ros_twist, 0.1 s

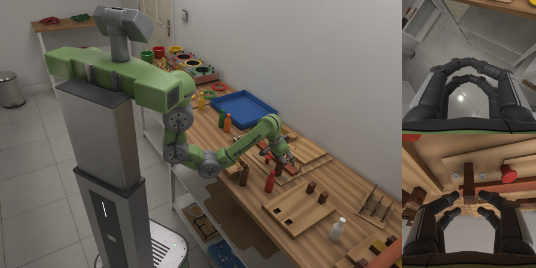R 391 -573 109, 39 -31 -87, 62 78 0, 34, tips 18 -25 147, 18 25 147, -18 24 147, -18 -24 147. L 460 418 183, 62 35 -70, 12 -93 -35, 0, tips 18 6 140, 18 -2 142, -18 -4 141, -18 5 141. Base. Camera -671 -682 961, 72 37 -59, 48 -88 4

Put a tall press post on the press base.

right_twist: {linear: {x: 0.000, y: 0.000, z: 0.000}, angular: {x: 0.00, y: 0.00, z: 0.00}}
right_gripper: {position: 0.026}
right_thumb: {thumb_x: 0.000, thumb_y: 0.030, thumb_z: 0.000}
right_index: {index_x: 0.000, index_y: -0.030, index_z: 0.000}
right_middle: {middle_x: 0.000, middle_y: -0.030, middle_z: 0.000}
right_ring: {ring_x: 0.000, ring_y: 0.030, ring_z: 0.000}
left_twist: {linear: {x: 0.000, y: 0.000, z: 0.000}, angular: {x: 0.00, y: 0.00, z: 0.00}}
left_gripper: {position: 0.000}
left_thumb: {thumb_x: 0.000, thumb_y: 0.057, thumb_z: 0.056}
left_index: {index_x: 0.000, index_y: -0.062, index_z: 0.091}
left_middle: {middle_x: 0.000, middle_y: -0.069, middle_z: 0.090}
left_ring: {ring_x: 0.000, ring_y: 0.071, ring_z: 0.080}
cmd_vel: {linear: {x: 0.000, y: 0.000}, angular: {z: 0.00}}
